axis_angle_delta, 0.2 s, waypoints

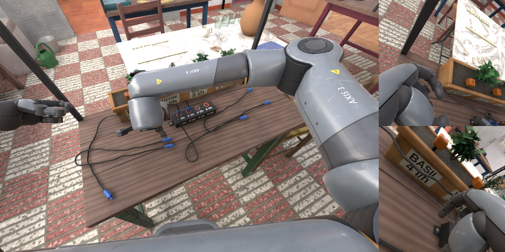R 483 57 864, 5 -21 -98, 99 11 3, 46, tips 16 4 122, 27 89 123, 6 44 75, -13 40 67. L 451 295 1007, 17 -91 -38, -71 -38 60, 13, tips 17 -26 108, 26 -67 108, 6 -44 75, -13 -40 66. Base. Camera 124 -7 1331, 59 -6 -80, -10 -100 0

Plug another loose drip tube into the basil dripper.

right position: 0.0 0.0 -0.7; rotation: -0.98 -0.22 0.00 2.4; gripper: 4.6; thumb: 0.0 0.0 0.0; index: 0.0 0.0 0.0; middle: 0.0 0.0 0.0; ring: 0.0 0.0 0.0
left thumb: 0.0 0.0 0.0; index: 0.0 -0.1 0.0; middle: 0.0 0.0 0.0; ring: 0.0 0.0 0.0
base: 0.0 0.0 0.0
